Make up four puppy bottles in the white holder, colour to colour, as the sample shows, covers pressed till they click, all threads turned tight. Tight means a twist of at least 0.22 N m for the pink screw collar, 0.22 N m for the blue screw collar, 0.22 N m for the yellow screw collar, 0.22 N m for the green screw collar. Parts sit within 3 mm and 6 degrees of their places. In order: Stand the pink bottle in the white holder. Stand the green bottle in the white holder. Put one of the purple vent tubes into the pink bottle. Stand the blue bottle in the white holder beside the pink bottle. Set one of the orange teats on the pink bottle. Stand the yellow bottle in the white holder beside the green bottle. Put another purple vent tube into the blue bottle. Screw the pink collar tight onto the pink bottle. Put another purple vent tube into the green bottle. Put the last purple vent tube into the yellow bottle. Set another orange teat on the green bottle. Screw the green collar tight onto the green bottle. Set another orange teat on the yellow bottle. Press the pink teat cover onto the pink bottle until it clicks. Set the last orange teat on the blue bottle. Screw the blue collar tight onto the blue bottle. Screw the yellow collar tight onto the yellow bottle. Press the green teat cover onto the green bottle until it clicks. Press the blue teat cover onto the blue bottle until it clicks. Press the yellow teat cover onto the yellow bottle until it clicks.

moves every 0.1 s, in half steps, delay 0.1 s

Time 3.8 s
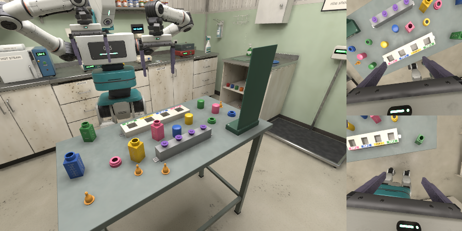C529 R397541466500600500404500471128e325487450 L480554451500600500404500471128e515498516

hold
B500500504
B500500516
B500500531
L502500502 B500500545
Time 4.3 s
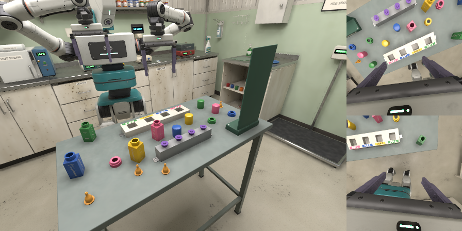C529 R401541466500600500406500467128e330487447 L484554455500600500406500467128e516498522

B500500557
R502500500 L502500502 B500500565
B500500570
B500500571
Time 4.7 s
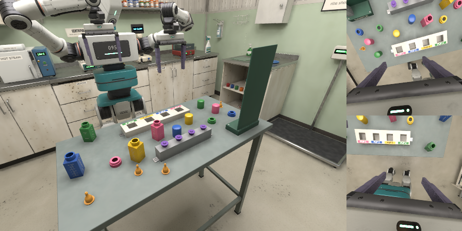C529 R415541470500600500414500450128e349487437 L499554474500600500414500450128e518498546

R500500502 B500500568
B500500561
B500500551
B500500538
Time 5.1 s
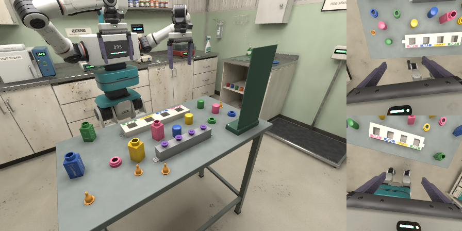C529 R428541476500600500424500434128e370487431 L510554496500600499424500434128e515498570

B500500523
R498500498 L498500498 B501500509
L498500496 B510500500
B524500495
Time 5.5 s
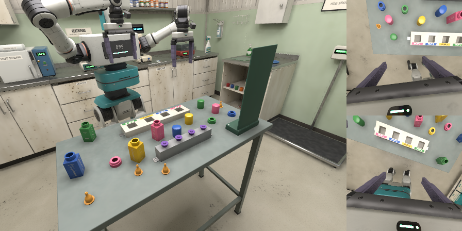C529 R431540477500600500427500431128e375487429 L512553500500600499427500431128e515498574

B539500493
B549500492
B555499492
B555499492
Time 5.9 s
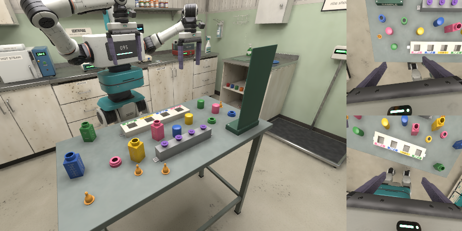C529 R444541461500600500426500433128e386487415 L525554482500600500426500433128e529498556

B550500493
B540500494
B526500496
hold
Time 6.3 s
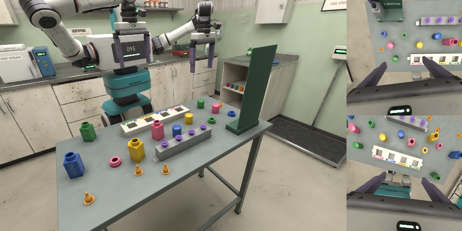C529 R455541446500600500424500435128e396487401 L536554466500600500425500434128e541498540

hold
R496498504
hold
hold
